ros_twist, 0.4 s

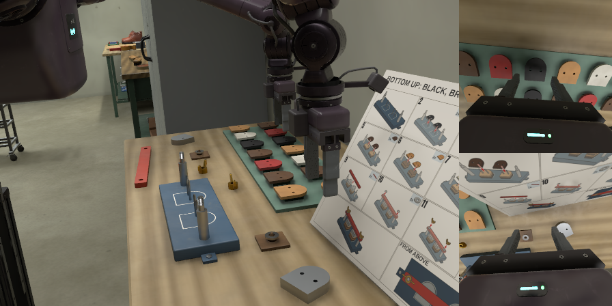R 503 -208 123, 0 0 -100, 3 -100 0, 66. L 587 334 69, 0 -1 -100, 3 -100 1, 66. Base. Camera 275 -854 398, 13 94 -31, 99 -16 -7

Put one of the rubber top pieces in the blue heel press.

right_twist: {linear: {x: 0.000, y: 0.000, z: 0.000}, angular: {x: 0.00, y: 0.00, z: 0.00}}
right_gripper: {position: 0.066}
left_twist: {linear: {x: 0.003, y: 0.002, z: -0.020}, angular: {x: 0.00, y: 0.00, z: 0.00}}
left_gripper: {position: 0.066}
cmd_vel: {linear: {x: 0.000, y: 0.000}, angular: {z: 0.000}}
